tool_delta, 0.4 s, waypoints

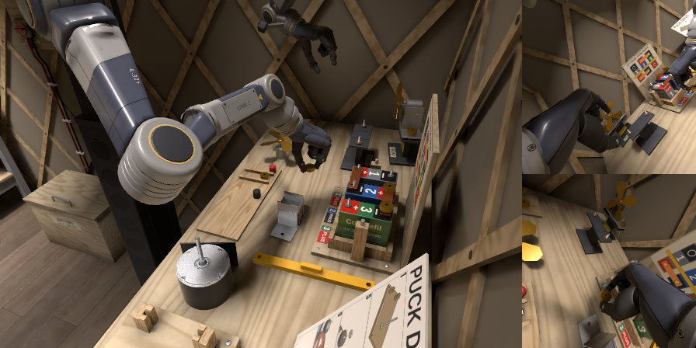R 97 469 700, 1 100 -1, 95 0 31, 10, tips 15 30 124, 15 64 125, 7 45 62, -10 42 56, -22 42 51. L 167 313 980, 36 85 -37, -59 52 61, 31, tips 15 -15 125, 15 -78 125, 6 -43 74, -10 -41 66, -22 -39 59. Base. Camera 574, -3 57 82, 100 5 0

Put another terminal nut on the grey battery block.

R443574462498500460490t502521493i503479492r500500500l500500500 L500500500500500500499t500501500i500500500m500499499r500500499l500500499 B500500500
